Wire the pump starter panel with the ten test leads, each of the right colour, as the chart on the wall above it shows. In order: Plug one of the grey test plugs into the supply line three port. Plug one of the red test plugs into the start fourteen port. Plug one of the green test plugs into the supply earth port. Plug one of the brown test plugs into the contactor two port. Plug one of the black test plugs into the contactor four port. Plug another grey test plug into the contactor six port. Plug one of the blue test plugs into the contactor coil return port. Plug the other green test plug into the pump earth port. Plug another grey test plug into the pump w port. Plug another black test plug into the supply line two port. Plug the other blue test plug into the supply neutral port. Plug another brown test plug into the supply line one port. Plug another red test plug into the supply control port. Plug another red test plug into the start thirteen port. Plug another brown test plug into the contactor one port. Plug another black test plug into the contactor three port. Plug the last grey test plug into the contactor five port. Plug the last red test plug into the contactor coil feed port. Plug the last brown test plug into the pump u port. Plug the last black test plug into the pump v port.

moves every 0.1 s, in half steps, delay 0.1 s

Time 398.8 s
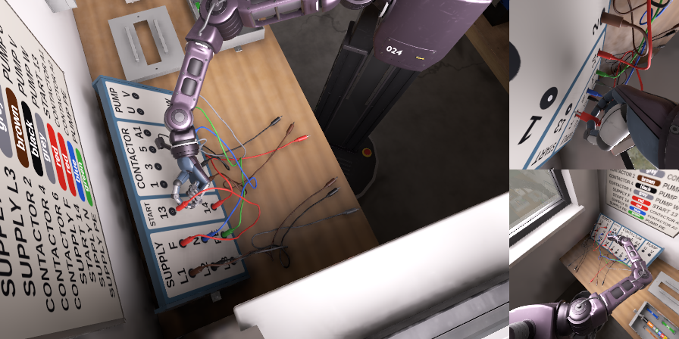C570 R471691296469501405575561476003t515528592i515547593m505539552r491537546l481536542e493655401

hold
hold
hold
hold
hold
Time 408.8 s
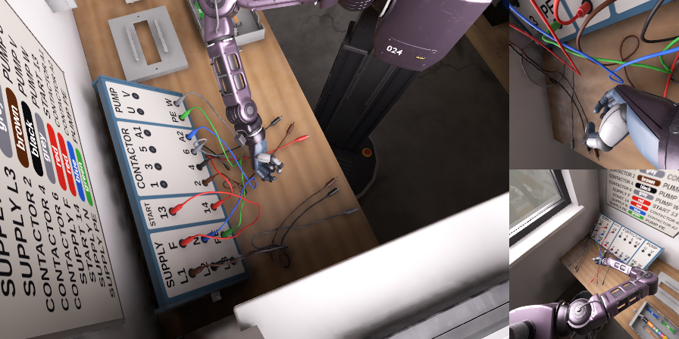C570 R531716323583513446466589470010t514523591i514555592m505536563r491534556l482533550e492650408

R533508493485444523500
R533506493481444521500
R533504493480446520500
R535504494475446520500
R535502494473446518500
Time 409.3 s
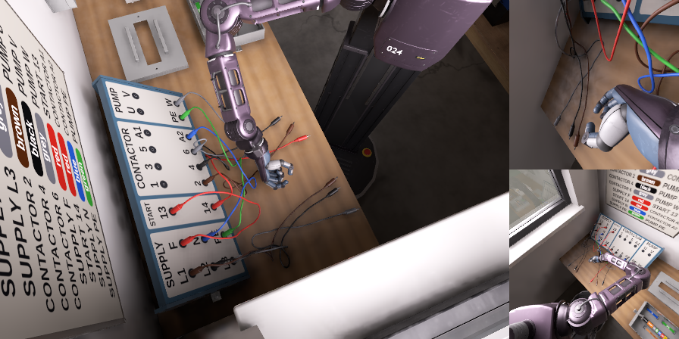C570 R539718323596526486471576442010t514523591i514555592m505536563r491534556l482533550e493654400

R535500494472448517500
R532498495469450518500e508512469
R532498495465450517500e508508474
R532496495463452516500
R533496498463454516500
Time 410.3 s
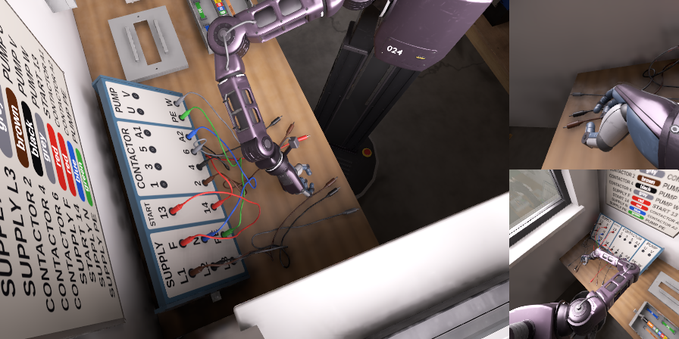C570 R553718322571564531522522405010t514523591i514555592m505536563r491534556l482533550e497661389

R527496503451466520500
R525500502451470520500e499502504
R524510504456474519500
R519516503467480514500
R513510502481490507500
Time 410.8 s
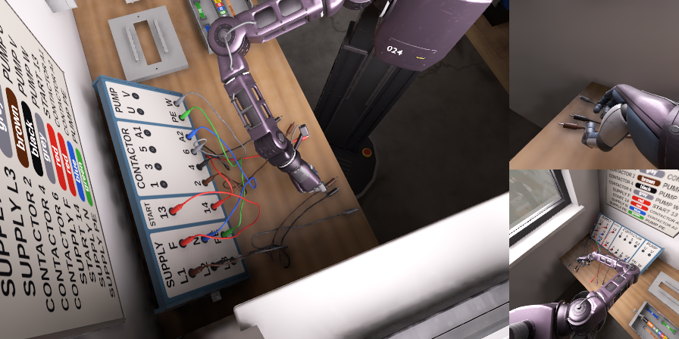C570 R558720323552584517546490412010t514523591i514555592m505536563r491534556l482533550e497662390

hold
hold
R526524508500490500500
R546548514500480500500
R552560515500480500500
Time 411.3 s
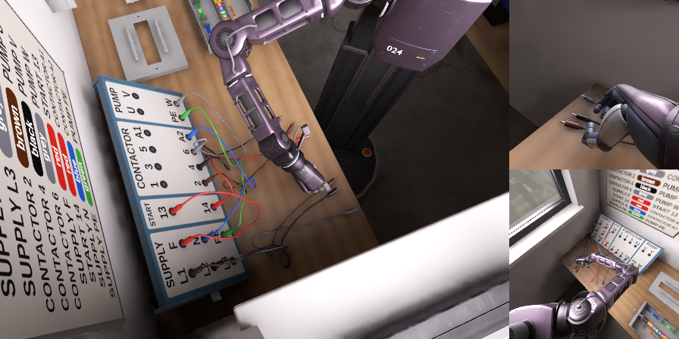C570 R562724324549585516552486416010t514523591i514555592m505536563r491534556l482533550e498665390

R540556512500488500500
R525548509
R513538506
R505524503t500504498i500496498m500500499r500500499l500500499
R501514503t500503500i500497500m499500500l501500500
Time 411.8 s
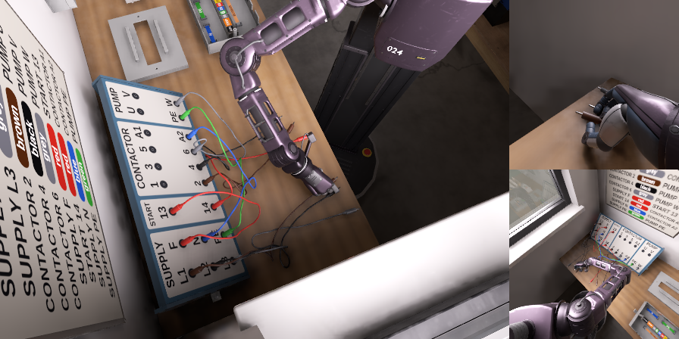C570 R569736326548585520558486420010t514524591i514555592m505536562r491534556l482533550e504674387

R501508503t500507497i501493497m500500499l500500499
Rt502515493i503486493m500500497r500500498l500500498
R502506501t503520488i504482488l500500498
R500502500502498501500t502515493i502487493m500500497r500500498l501500498
Rt501511495i501489495m500500497r500500498l501501498
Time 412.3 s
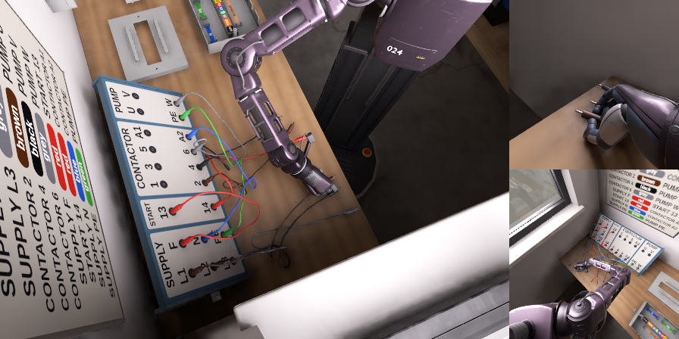C570 R569737326548585520558486420001t515530589i516550590m505536559r491534553l482533548e504675387

Ri501490495r500500498
R503500499i501489495m500500497r500500498l500500498
Rt502516490i504484490r500500498l500500498
Rt503522485i505479485m500500498r500500498
Rm500500498r500501498l500500498
Rt503521486i505480486m500501498r500501498l500501498
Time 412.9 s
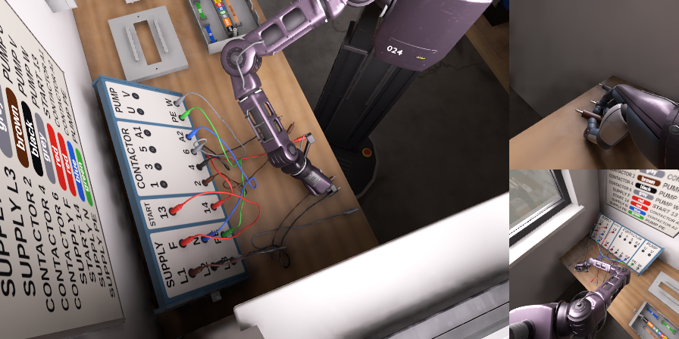C570 R569737326548585520559486420001t515530590i515550591m505537555r492534550l482534545e504675387

Rt503523484i505478484
Ri505478483m500501499r500501499
hold
R503496499
R500472500
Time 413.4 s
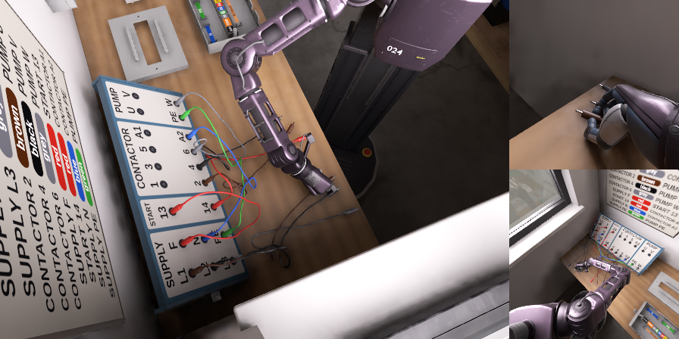C570 R569737326548585520559486420001t515530590i515550591m505538553r492535548l482535543e504675387

R495442497501502498500t503521484i505479484r500501499l500501500e477462502
R482418491512512489500t502517488i503483488m500500499l500501499
R473412487527520474500t502513492i503487492m500501498r500501498
R462418485535526465500t501512493i502488493m500500499
R458428484535530461500t502514491i503485491
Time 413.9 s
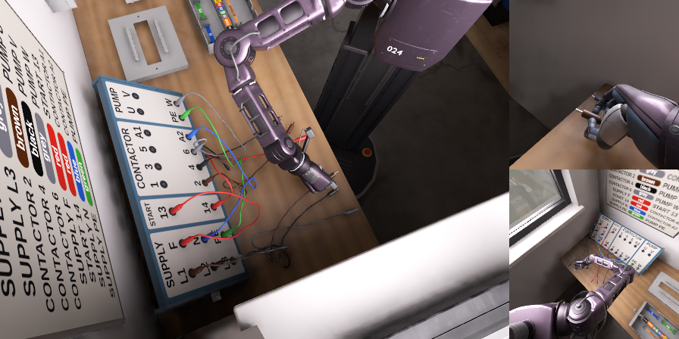C570 R565721325559577525550490414001t515530590i515550591m505538551r492536546l482536542e499667389

R456440483535532461500t502516489i504483489m500500501
R455446485536532459500t502514491i502485490
R454454486536532459500t501510494i502489493
R454458489535532458500i502489494r500500501
R453462488533532457500l500500501e500510529
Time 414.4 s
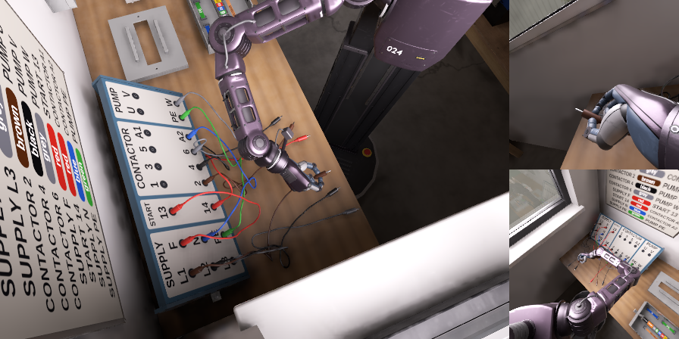C570 R555707321584548524526504403001t515530590i516550591m505538552r492536546l482536542e498665393

R453466491531530456500e505522532
R455470492531530456500e508530534
R456470495531530456500t502513493i503487492e510530535
R456472495531530456500e512528537
R456474497531530456500t501511494i502489493e513528538
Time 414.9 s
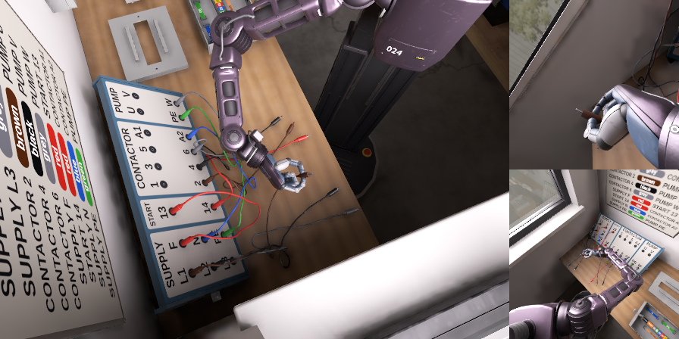C570 R542696318600504505504528404002t515530590i515550591m505538552r492536547l481536543e499671403

R456476497531530453500t502512494i503488493e513528538
R458478499531530453500t502511494i503489493e516528537
R459480497531528453500e517526535
R458480499531528453500e519526537
R460480500529528452500i496489493e519524537
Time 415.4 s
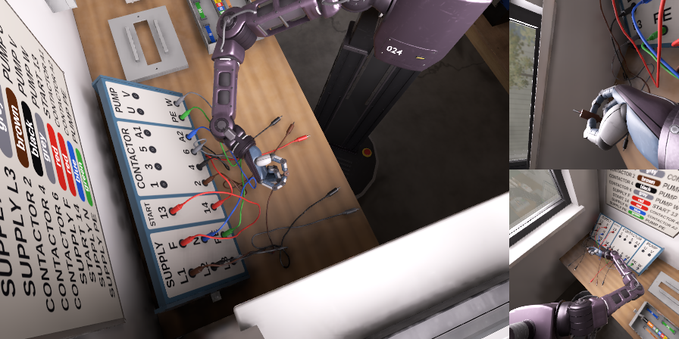C570 R531690316593470479497551414002t515530590i522550592m505538552r492536547l481536543e502676411

R460480500529528452500e519522537
R461482501529526452500e518520534
R460484502530524451500e518518534
R458484501531524449500e515512532
R458484501532524452500t504511494e512506529
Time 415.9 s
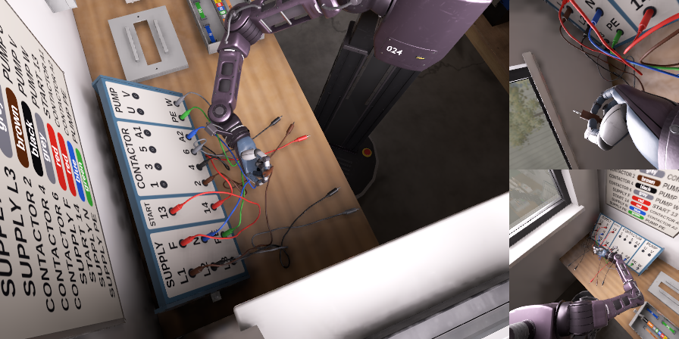C570 R520685316567446449504572430002t514530590i518550592m505538552r492536547l481536543e506681419

R460484502532524452500t502512494i500488493e508500527
R460486502532524452500e504494527
R457486503533524450500e493480524
R457488503533522450500e483468522
R456488502533522450500e472450517
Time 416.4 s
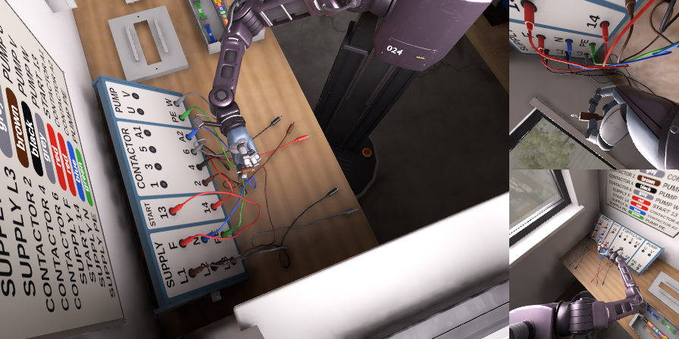C570 R507681315529444423525583449001t513530590i523549592m505538552r492536547l481536543e508680426

R456490502532522452500i494490494e467440514
R453490502533522450500e466432508
R451492501535520451500e466428501
R447496501535520451500t503512493i499487492e464418493
R442500500535520451500t503514492i501485491e466414487
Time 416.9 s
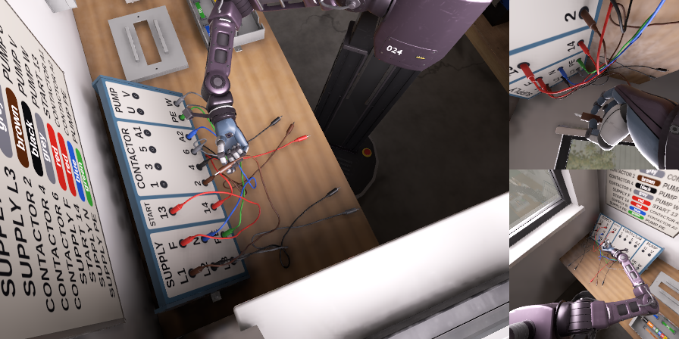C570 R494679316493464407552578465002t513530590i517550593m505538552r492536547l481536543e500665429

R438506500536520452500t504516491i501483489e473426480
R430512497534518455500t504519488i500481487e479448470
R419526492524514471500t504521486i503479484
R414540489513508484500t505523484i505477481
R430548487t506525481i505475478
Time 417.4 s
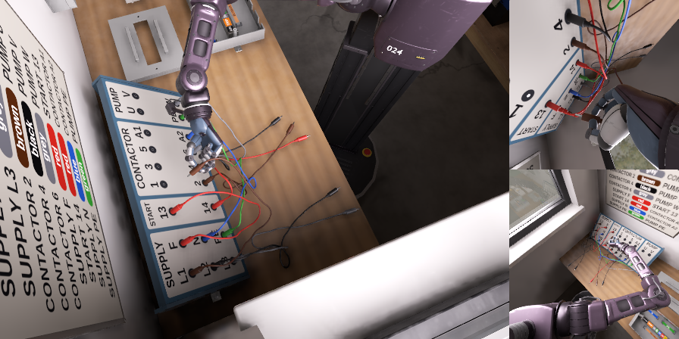C570 R476683315471497405574563475002t513530590i516550593m505538552r492536547l481536543e494651423

R449542486501500498500
R475524491
R493508496
Rt506522485i504477482
Rt505517489i503481486m500500499r499501499l500500499
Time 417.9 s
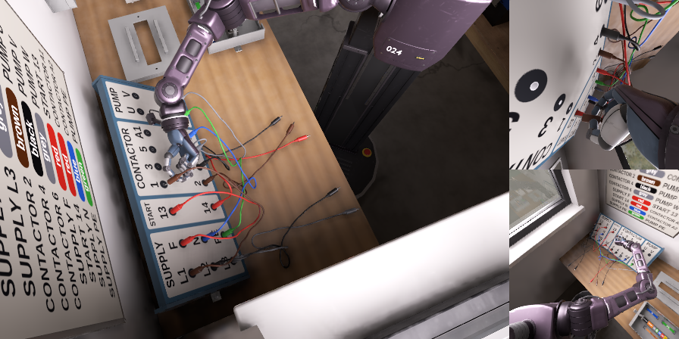C570 R464691313470500405575561476001t512531590i516551593m505538552r492536547l481536543e495661415

Rt504513493i502485491
hold
Rm500500501
hold
R502500501501500498500
R499502502505500489500
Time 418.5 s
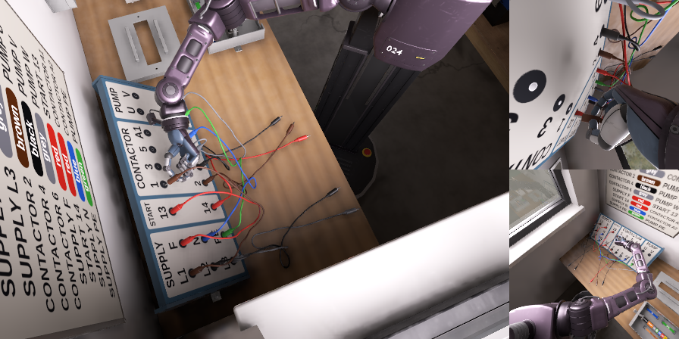C570 R464691313470500405575561476002t512530591i516550593m505538552r491537546l481536542e495661415

R497504501510500481500
R496504499513502477500
R496504499512502479500
R496504499
R498504499
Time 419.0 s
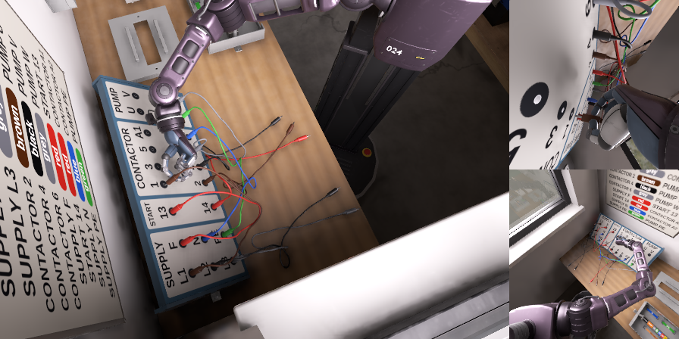C570 R463693313470511405583551479002t512530591i516550593m505538552r491537546l481536542e495661412

R501504498
R501502498500500500500
R498504499
R497504498t504514492i502484490r500499501l501500501
R501500498t505516491i503483488
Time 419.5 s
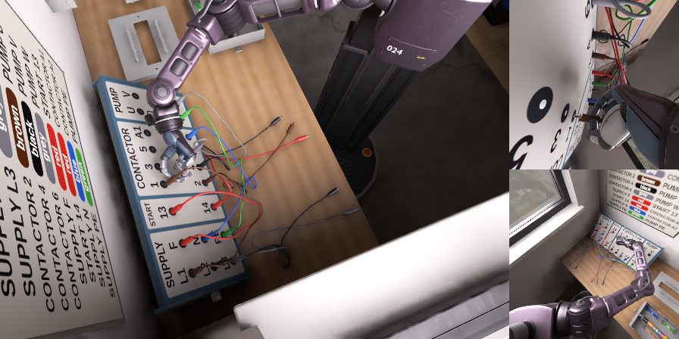C570 R463693313470512405584550480002t512530591i516550593m505538552r491537546l481536542e495661410

R501498498t505517490i503482487
hold
hold
hold
hold
Rt505515492i503484490r500500499
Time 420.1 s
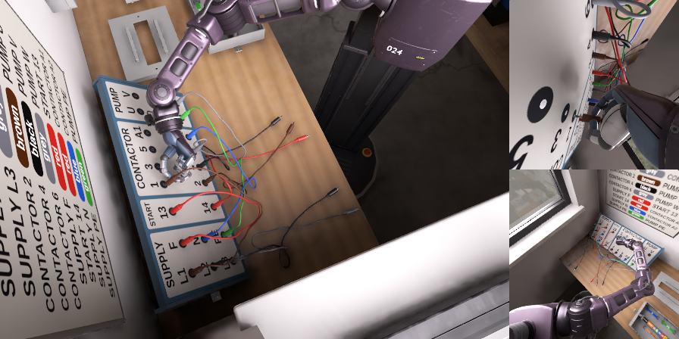C570 R463693313470513405584550480002t512530591i515550593m505538552r491536547l482536543e495661411

R504496501t505514493i503485491
R506496502
R508498498497500505500
R508500496493498510500
R505502496
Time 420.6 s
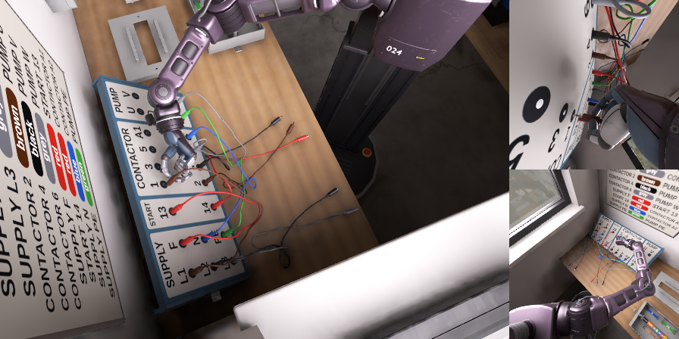C570 R463693312470511405583551479002t512530591i515550594m505538552r491536547l482536543e495661411

R501504498
hold
R499502497
R498502499
R498504499t504515491i504484489
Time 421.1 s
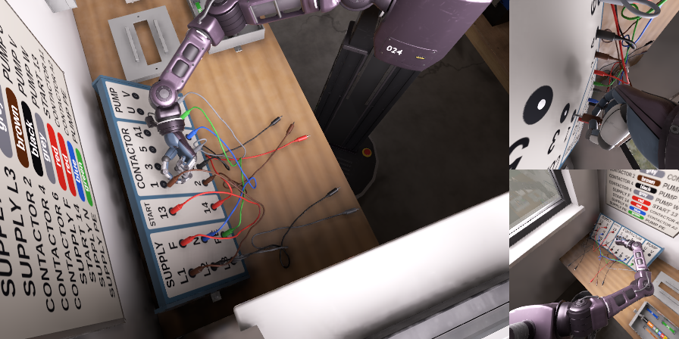C570 R463694312470508405582553479002t512530591i515550594m505538552r491536547l482536543e495662411

R497504498t504518489i504482487
R501500498t505520488i505479485
Rt505521487i505478484
hold
hold
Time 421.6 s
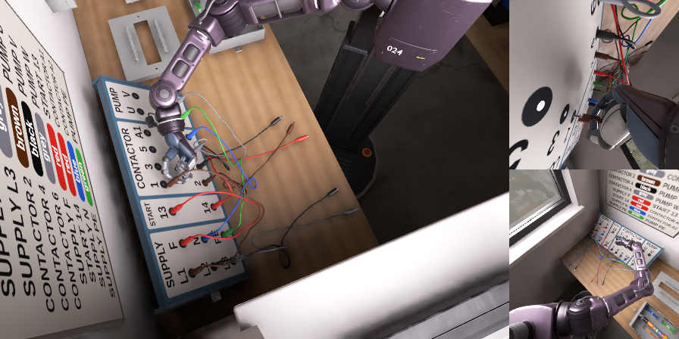C570 R463694312470508405582553479001t512530591i515551594m505538552r491536547l482536543e495662411

Ri505478483
hold
Rt506522484i505477481
R504496501t506522485i505477482
R506494502t507522484i506477481
Rt506522485i505477482
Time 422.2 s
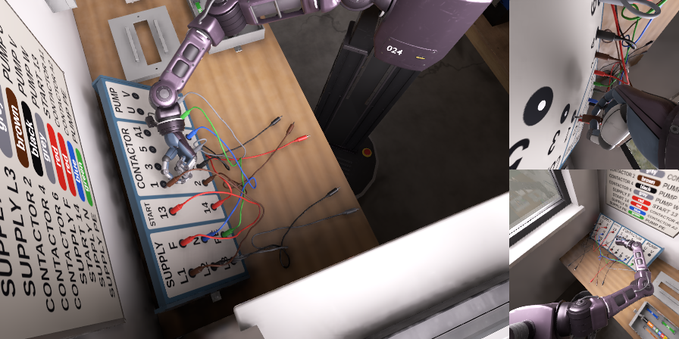C570 R463694312470509405582553479001t511531591i515551594m505538552r491536547l482536543e495662411

Rt505517489i504481486m500500499r500501499l500500499
Rt505513493i503485490
hold
Rl500500501
hold
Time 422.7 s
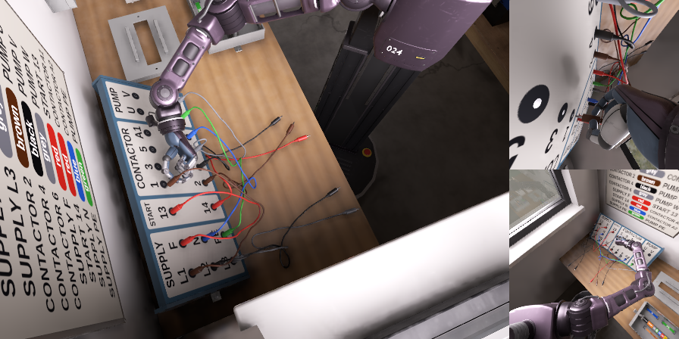C570 R464693312470509405582553479002t512530591i515550594m505538552r491537546l481536542e495662412

R501496503505502496500
R498492503510504488500e492478494
R496492507512504486500e489468495
R495496504508502491500
R497502501
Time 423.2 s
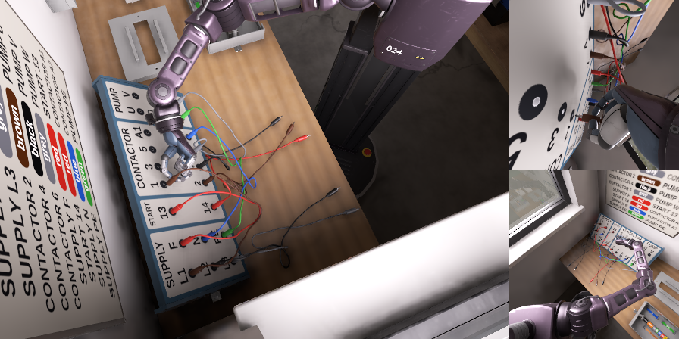C570 R463693313469515406585549480002t512530591i515551594m505538552r491537546l481536543e494658411

hold
R500502500
R498504499m500500501r500500501
Rt504515491i503484489
R503500499t505517490i504481487
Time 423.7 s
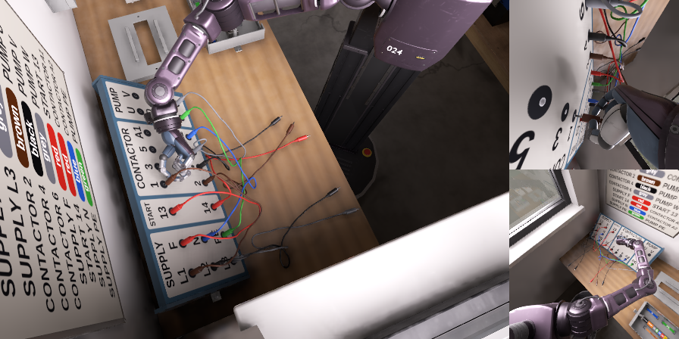C570 R462693313469517406586548481002t512530591i515551594m505538552r491537546l481536543e494658410

Rt505518489i504480486
Rt505518488
hold
hold
hold
